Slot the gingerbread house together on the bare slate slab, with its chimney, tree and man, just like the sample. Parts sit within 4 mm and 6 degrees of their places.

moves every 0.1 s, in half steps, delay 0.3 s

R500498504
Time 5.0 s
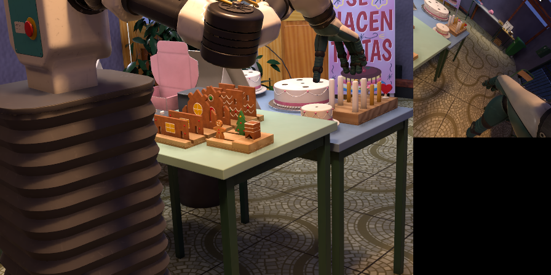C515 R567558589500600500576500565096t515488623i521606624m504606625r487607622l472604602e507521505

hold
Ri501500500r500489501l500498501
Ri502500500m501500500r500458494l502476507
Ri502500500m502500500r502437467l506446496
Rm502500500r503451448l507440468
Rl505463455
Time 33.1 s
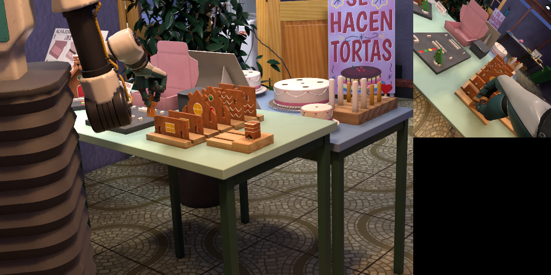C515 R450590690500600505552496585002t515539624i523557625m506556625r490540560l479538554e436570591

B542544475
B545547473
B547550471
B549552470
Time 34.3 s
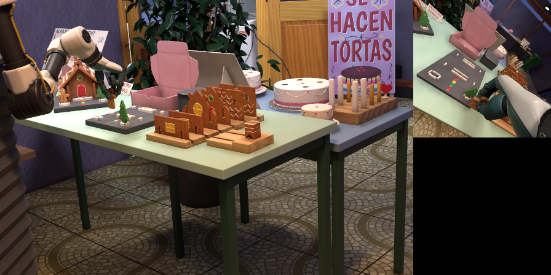C515 R414591727501600505570496571002t515539624i523557625m506556625r490540560l479538554e379570632

B537540477
B534536480
B529530483
B524526485
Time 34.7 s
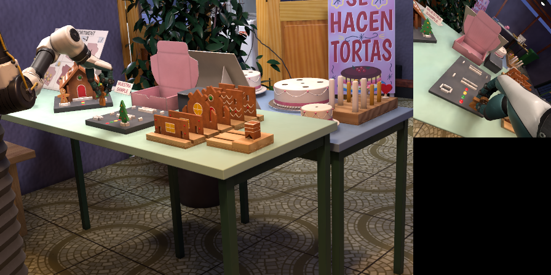C515 R405591740501600504576496565002t515539624i523557625m506556625r490540560l479538554e362570649

B519520488
B514515491
B508509495
hold
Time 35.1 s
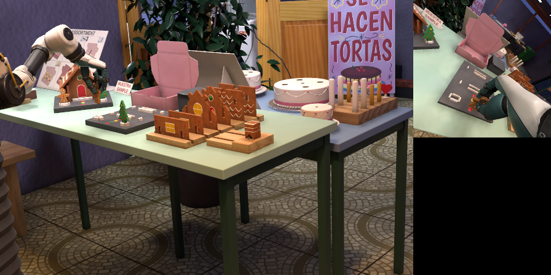C515 R399591750502600504579496561002t515539624i523557625m506556625r490540560l479538554e350570663

hold
hold
hold
hold
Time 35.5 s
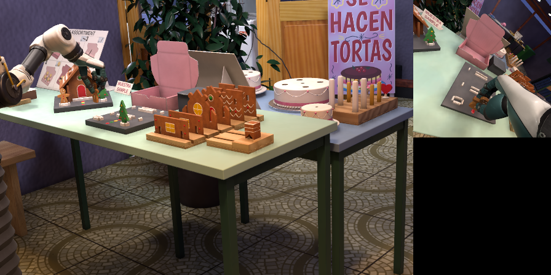C515 R398591752502600504580496560002t515539624i523557625m506556625r490540560l479538554e348570665

R494500508500498500500
R492522528502486500500
R487544548504472500500
R487556552504470500500
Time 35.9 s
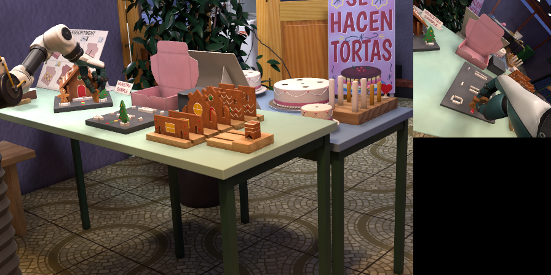C515 R398591752502600504580496560002t515539624i523557625m506556625r490540560l479538554e348570665

R489554544504476500500
R492534528502486500500
R494514512
hold
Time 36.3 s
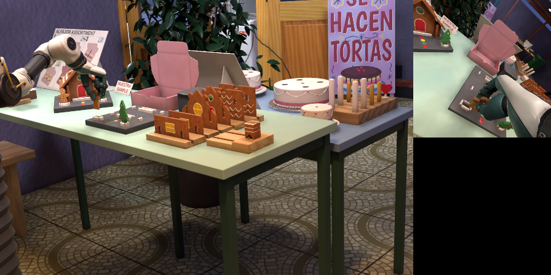C515 R396600760501600506568495573002t515539624i523557625m506556625r490540560l479538554e347570668

hold
hold
hold
hold
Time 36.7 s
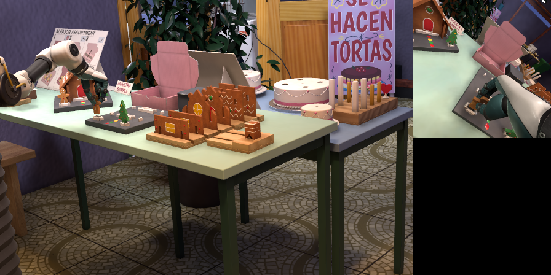C515 R395603763500600507565495576002t515539624i523557625m506556625r490540560l479538554e346571670

R500496498
hold
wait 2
R498498500502498498500
R498500500502498496500
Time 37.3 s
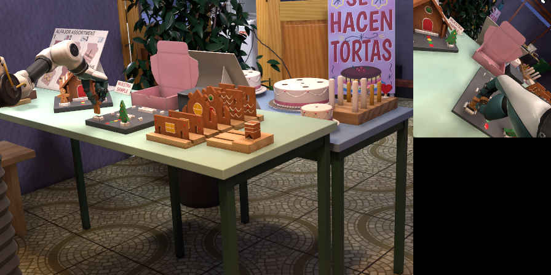C515 R396603762500600507565495575002t515539624i523557625m506556625r490540560l479538554e346570669

R498502498502498496500
R498506500
R498510500
R498510500
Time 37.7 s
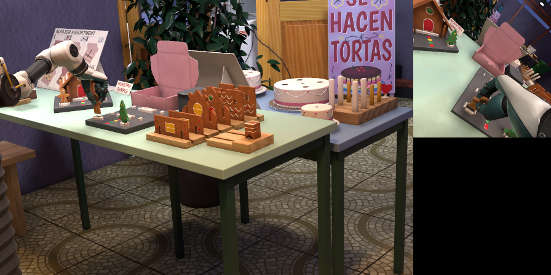C515 R396603762502600508565493576002t515539624i523557625m506556625r490540560l479538554e346571668

R498510500
R498508502
R498510500
R498508500
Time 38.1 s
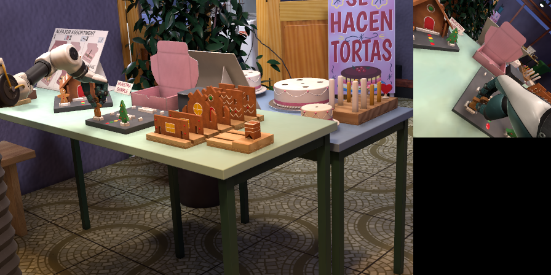C515 R396606762502600508564492576002t515539624i523557625m506556625r490540560l479538554e345571668

R498510500
R498508500
R498506500
hold
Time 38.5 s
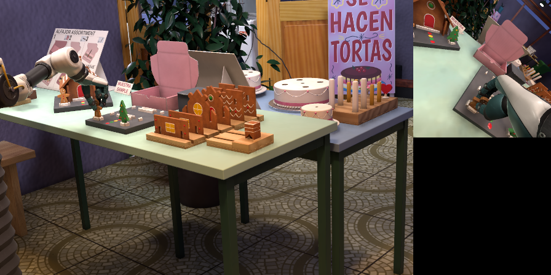C515 R396608762502600508564492576002t515539624i523557625m506556625r490540560l479538554e345571667

hold
Rt501510497i499495499m500495498
Rt501500500i500499500m500499500
Rt500498500i500502500m500502500
Rt500496500i500504500m500504500
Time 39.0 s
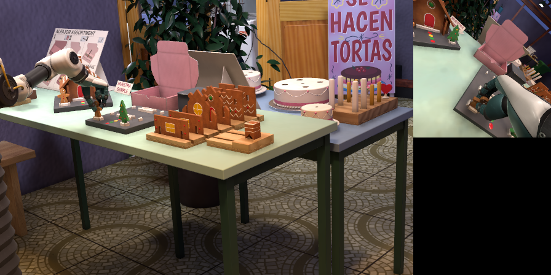C515 R395609762502600509564492576002t515539624i523557625m506556625r490540560l479538554e345571668

Rt500491500i500509500m500509500r500500502l500500501
Rt500491500i500508500m500508500l500500502
Ri500505500r500500502l500501504
Rr500500502
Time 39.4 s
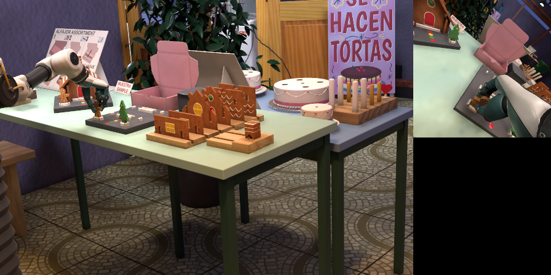C515 R396610762502600508564492576009t515535624i523560625m506559625r490540560l479538554e345571667

Rr500500502l500501503
Rr500500502
Rr500500502
hold
